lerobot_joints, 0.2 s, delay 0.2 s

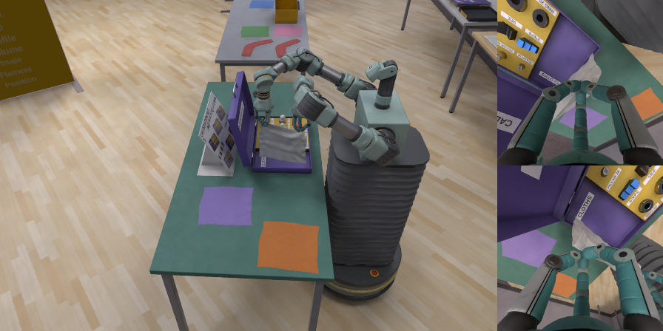R joints 118 15 -107 75 -96 107 21, 548 -68 288, 0 0 -100, -100 0 0, 0, tips 0 0 146, 11 7 138, -3 8 148. L joints 125 3 -103 103 -83 88 -137, 370 -67 259, 0 0 -100, -92 39 0, 0, tips 0 9 146, 6 -2 148, -8 -3 146. Torso joints 332. Base. Camera 475 1464 1354, 8 -75 -66, -100 -7 -4
{"right_j1.pos": 118.3, "right_j2.pos": 14.7, "right_j3.pos": -107.5, "right_j4.pos": 74.6, "right_j5.pos": -95.6, "right_j6.pos": 107.3, "right_j7.pos": 21.4, "right_grip.pos": 0, "right_thumb_x.pos": 0.0, "right_thumb_y.pos": 0.1, "right_thumb_z.pos": 146.1, "right_index_x.pos": 11.2, "right_index_y.pos": 6.5, "right_index_z.pos": 138.4, "right_middle_x.pos": -3.2, "right_middle_y.pos": 8.4, "right_middle_z.pos": 147.9, "left_j1.pos": 124.8, "left_j2.pos": 3.0, "left_j3.pos": -102.7, "left_j4.pos": 103.2, "left_j5.pos": -83.2, "left_j6.pos": 87.6, "left_j7.pos": -137.0, "left_grip.pos": 0, "left_thumb_x.pos": 0.0, "left_thumb_y.pos": 9.3, "left_thumb_z.pos": 145.8, "left_index_x.pos": 5.9, "left_index_y.pos": -2.3, "left_index_z.pos": 147.9, "left_middle_x.pos": -8.5, "left_middle_y.pos": -3.3, "left_middle_z.pos": 146.3, "t1.pos": 331.6, "forward.pos": 0.0, "left.pos": 0.0, "turn_left.pos": 0.0}

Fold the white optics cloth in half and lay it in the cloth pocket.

{"right_j1.pos": 119.0, "right_j2.pos": 19.4, "right_j3.pos": -108.5, "right_j4.pos": 77.7, "right_j5.pos": -96.1, "right_j6.pos": 107.2, "right_j7.pos": 19.6, "right_grip.pos": 20, "right_thumb_x.pos": 0.0, "right_thumb_y.pos": 28.5, "right_thumb_z.pos": 123.5, "right_index_x.pos": -1.8, "right_index_y.pos": -0.5, "right_index_z.pos": 130.8, "right_middle_x.pos": 32.5, "right_middle_y.pos": -18.7, "right_middle_z.pos": 110.7, "left_j1.pos": 125.0, "left_j2.pos": -2.8, "left_j3.pos": -103.2, "left_j4.pos": 97.7, "left_j5.pos": -81.9, "left_j6.pos": 87.0, "left_j7.pos": -136.1, "left_grip.pos": 28, "left_thumb_x.pos": 0.0, "left_thumb_y.pos": -18.2, "left_thumb_z.pos": 126.5, "left_index_x.pos": -30.3, "left_index_y.pos": 17.9, "left_index_z.pos": 111.4, "left_middle_x.pos": 27.4, "left_middle_y.pos": 15.9, "left_middle_z.pos": 113.7, "t1.pos": 332.0, "forward.pos": 0.0, "left.pos": 0.1, "turn_left.pos": 0.0}
